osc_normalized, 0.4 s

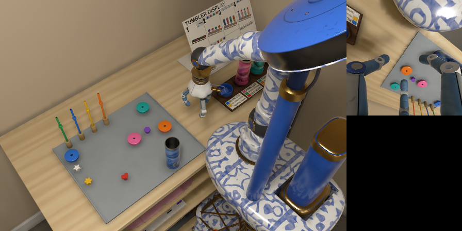R 313 68 1053, 1 -1 -100, -5 100 -1, 68, tips 0 -42 147, 36 21 147, -36 21 147. Base. Camera -294 674 2084, 48 -38 -79, -64 -77 -2

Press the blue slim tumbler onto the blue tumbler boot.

[-0.149, 0.567, -0.011, 0.006, 0.007, -0.001, 0.04, 0.000, 0.000, 0.000, 0.000, 0.000, 0.000, 0.000, 0.000, 0.000, 0.000, 0.000, 0.000]
